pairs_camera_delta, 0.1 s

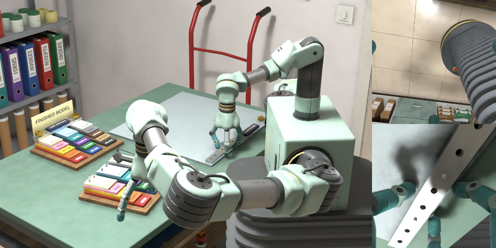R 146 85 2096, 1 90 43, 84 22 -50, 52, tips 0 -34 147, 29 17 146, -29 17 146. L -86 201 1424, 1 90 43, -3 -43 90, 142, tips 0 82 147, 71 -41 147, -71 -41 147. Base. Camera 1840, -1 -90 -43

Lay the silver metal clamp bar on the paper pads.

R: position x=+0 y=+1 z=+1 rotation rx=-0.1 ry=+0.1 rz=+0.0 grip=-11 thumb thumb_x=+0 thumb_y=+8 thumb_z=+0 index index_x=-6 index_y=-4 index_z=+0 middle middle_x=+6 middle_y=-4 middle_z=+0 | L: position x=+0 y=+0 z=+0 rotation rx=+0.1 ry=+0.0 rz=+0.0 | base forward=+0 left=+0 turn_left=+0.0
